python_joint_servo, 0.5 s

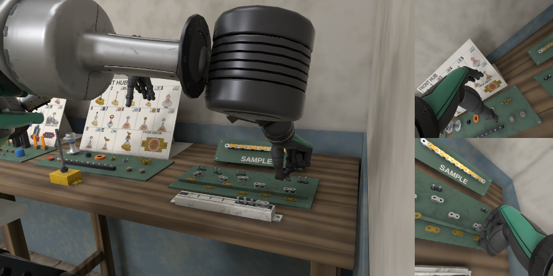R joints 49 82 -62 100 52 -44 48, 504 -448 53, 1 -1 -100, 97 -24 1, 2, tips 18 34 106, 18 57 108, 7 44 65, -9 41 58, -21 40 53. L joints 58 3 -34 88 12 -100 34, 589 24 223, 0 0 -100, -100 0 0, 96, tips 15 12 123, 21 -106 124, 4 -106 125, -13 -107 122, -28 -104 102. Torso joints 286. Base. Camera -210 -598 370, 86 43 -28, 43 -90 -6
right.servo_j([0.847, 1.427, -1.089, 1.752, 0.905, -0.765, 0.830])
right.gripper.move(0.002)
right.move_thumb(0.018, 0.034, 0.106)
right.move_index(0.018, 0.057, 0.108)
right.move_middle(0.007, 0.044, 0.065)
right.move_ring(-0.009, 0.041, 0.058)
right.move_little(-0.021, 0.040, 0.053)
left.servo_j([1.013, 0.053, -0.594, 1.538, 0.205, -1.745, 0.602])
left.gripper.move(0.096)
left.move_thumb(0.015, 0.012, 0.123)
left.move_index(0.021, -0.106, 0.124)
left.move_middle(0.004, -0.106, 0.125)
left.move_ring(-0.013, -0.107, 0.122)
left.move_little(-0.028, -0.104, 0.102)
torso.move(0.286)
base.move(0.000, 0.000, 0.000)

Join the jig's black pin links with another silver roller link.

right.servo_j([0.734, 1.688, -1.155, 2.115, 0.755, -0.635, 1.029])
right.gripper.move(0.000)
right.move_thumb(0.018, 0.039, 0.103)
right.move_index(0.019, 0.050, 0.105)
right.move_middle(0.007, 0.045, 0.063)
right.move_ring(-0.010, 0.042, 0.056)
right.move_little(-0.021, 0.040, 0.052)
